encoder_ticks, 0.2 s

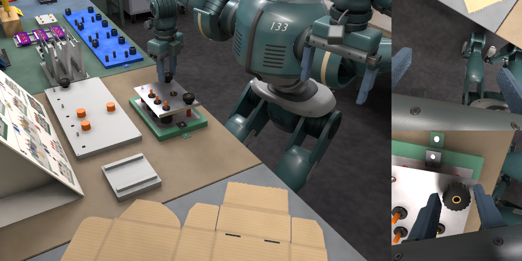R joints 138 60 -123 141 -68 79 154, 281 -212 93, 0 0 -100, -99 -15 0, 42. L joints 156 66 -115 111 -53 115 -133, 308 319 284, 0 0 -100, 0 -100 0, 110. Torso joints 255. Base. Camera 958 595 657, -57 -57 -60, -71 70 0
3618,2726,643,3649,1273,2949,3795,42,3821,2802,743,3311,1450,3352,540,110,255,0,0,2048

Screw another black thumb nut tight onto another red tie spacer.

3594,2733,673,3648,1271,2965,3488,42,3822,2801,743,3308,1451,3353,539,110,254,0,0,2048
